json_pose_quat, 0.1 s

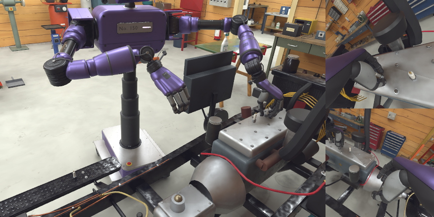R 712 34 1018, -6 30 -95, 96 28 3, 66, tips 26 36 218, 37 128 220, 7 128 219, -22 129 212, -48 132 191. L 863 642 893, -2 2 -100, -73 -69 0, 26, tips 26 -56 218, 36 -108 219, 7 -108 220, -22 -108 212, -48 -112 191. Camera 1799 -674 1677, -77 43 -47, 46 88 5
{"right": {"position": [0.712, 0.034, 1.018], "rotation": [0.116, -0.592, -0.790, -0.106], "gripper": 0.066, "thumb": [0.026, 0.036, 0.218], "index": [0.037, 0.128, 0.220], "middle": [0.007, 0.128, 0.219], "ring": [-0.022, 0.129, 0.212], "little": [-0.048, 0.132, 0.191]}, "left": {"position": [0.863, 0.642, 0.893], "rotation": [0.004, -0.918, 0.396, 0.015], "gripper": 0.026, "thumb": [0.026, -0.056, 0.218], "index": [0.036, -0.108, 0.219], "middle": [0.007, -0.108, 0.220], "ring": [-0.022, -0.108, 0.212], "little": [-0.048, -0.112, 0.191]}}

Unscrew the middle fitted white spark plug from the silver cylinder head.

{"right": {"position": [0.713, 0.034, 1.019], "rotation": [0.115, -0.593, -0.790, -0.107], "thumb": [0.026, 0.035, 0.218], "index": [0.036, 0.127, 0.220], "middle": [0.007, 0.128, 0.220]}, "left": {"position": [0.861, 0.640, 0.894], "rotation": [-0.001, -0.840, 0.543, 0.003], "thumb": [0.026, -0.055, 0.218], "little": [-0.048, -0.111, 0.191]}}
